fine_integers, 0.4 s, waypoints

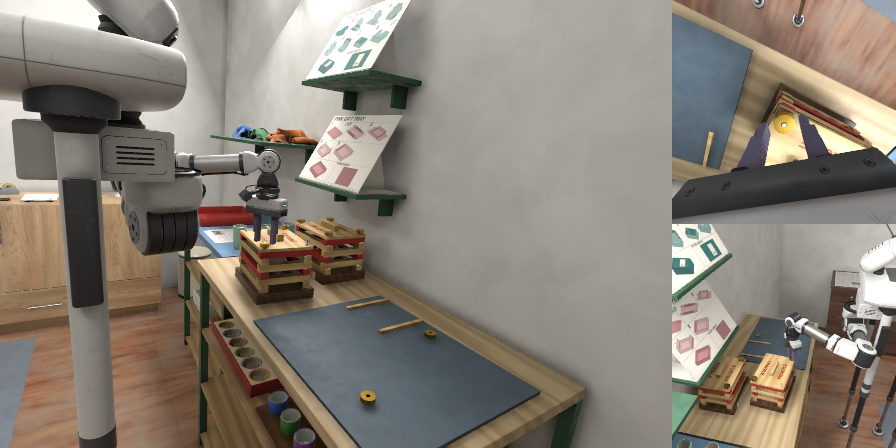R 546 226 197, 0 0 -100, -59 81 0, 41. Base. Camera 116 -753 490, 55 80 -21, 83 -55 9
54598,22578,19672,9722,-29862,15,4086,0,0,0

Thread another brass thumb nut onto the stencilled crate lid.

56176,20661,21690,10890,-29465,10,4086,-12,4,0
